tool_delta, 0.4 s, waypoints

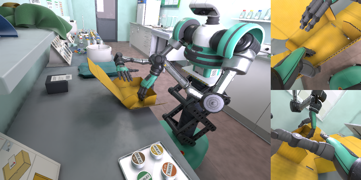R -31 418 799, 16 88 -44, 29 -47 -83, 96, tips 122 1 32, 26 142 100, 4 153 102, -18 145 97, -39 122 87. L 113 429 710, 31 95 11, 89 -33 33, 57, tips 18 -32 123, 21 -105 125, 4 -105 124, -13 -107 121, -28 -104 102. Base. Camera 1244, 3 50 87, 100 -7 0

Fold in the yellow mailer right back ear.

R498492513500500500500t500500500i500501498m500500500r500500500l500501499 L499499508496500500501t500497499i500499499m500495500r500500500l500500500 B500500500
